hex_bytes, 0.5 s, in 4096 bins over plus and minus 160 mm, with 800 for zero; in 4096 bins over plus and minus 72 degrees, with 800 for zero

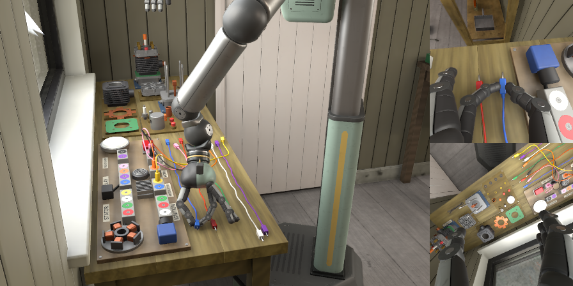R -188 232 1641, 0 100 0, -24 0 -97, 126, tips 0 -75 145, 23 74 147, 0 74 147, -23 74 147. L -48 666 957, 0 76 -65, -100 -1 -1, 5, tips 0 15 144, 23 -83 143, 0 -8 145, -23 -97 134. Base. Camera 686, 0 43 90, 100 1 0

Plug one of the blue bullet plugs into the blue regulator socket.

8018017FF80080080000080080080080080080080080080080080080099F93D4C27F05457F2FF980085B83780080F80880078C864800857833800800800
